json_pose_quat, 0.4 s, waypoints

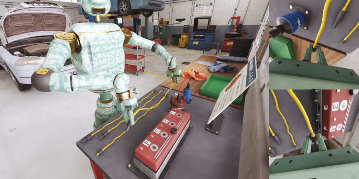R 497 -235 166, 34 -10 -94, 94 12 32, 20. L 459 416 132, 17 36 -92, -98 0 -19, 16. Base. Camera 819 -580 588, -57 68 -46, 78 63 -2
{"right": {"position": [0.497, -0.235, 0.166], "rotation": [0.162, 0.657, 0.732, 0.076], "gripper": 0.020}, "left": {"position": [0.459, 0.416, 0.132], "rotation": [0.193, -0.705, 0.679, 0.062], "gripper": 0.016}, "base": [0.000, 0.000, 0.000]}

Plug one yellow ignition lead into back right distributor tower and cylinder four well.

{"right": {"position": [0.505, -0.241, 0.177], "rotation": [0.136, 0.717, 0.668, 0.150], "gripper": 0.000}, "left": {"position": [0.459, 0.396, 0.188], "rotation": [0.185, -0.759, 0.621, -0.063], "gripper": 0.000}}
